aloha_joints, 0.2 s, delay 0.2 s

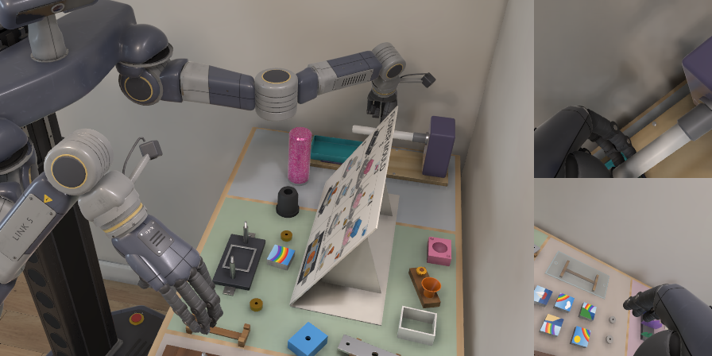R joints 52 94 -42 89 70 -106 27, 515 -293 348, 0 0 -100, 100 0 0, 96, tips 15 -12 123, 21 106 124, 4 106 125, -13 107 122, -28 104 102. L joints 16 91 91 38 -108 -76 51, 543 583 106, 6 -26 -96, 21 -94 26, 17, tips 14 -31 124, 25 -62 126, 7 -62 125, -10 -41 61, -21 -40 56. Torso joints 560. Base. Camera 874 -720 1001, -36 69 -63, 89 47 0
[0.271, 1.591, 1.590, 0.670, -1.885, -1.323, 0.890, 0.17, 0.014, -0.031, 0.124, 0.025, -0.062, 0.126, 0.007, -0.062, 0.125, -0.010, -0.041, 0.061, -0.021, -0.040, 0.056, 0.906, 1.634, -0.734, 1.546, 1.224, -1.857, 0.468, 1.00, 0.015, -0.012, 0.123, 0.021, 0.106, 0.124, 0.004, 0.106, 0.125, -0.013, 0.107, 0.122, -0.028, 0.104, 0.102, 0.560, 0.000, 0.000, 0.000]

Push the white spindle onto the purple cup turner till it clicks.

[0.275, 1.603, 1.583, 0.671, -1.886, -1.336, 0.881, 0.20, 0.014, -0.029, 0.125, 0.025, -0.064, 0.126, 0.007, -0.064, 0.126, -0.010, -0.041, 0.061, -0.022, -0.040, 0.056, 0.907, 1.634, -0.734, 1.547, 1.224, -1.857, 0.467, 1.00, 0.015, -0.012, 0.123, 0.021, 0.106, 0.124, 0.004, 0.106, 0.125, -0.013, 0.107, 0.122, -0.028, 0.104, 0.102, 0.560, 0.000, 0.000, 0.000]
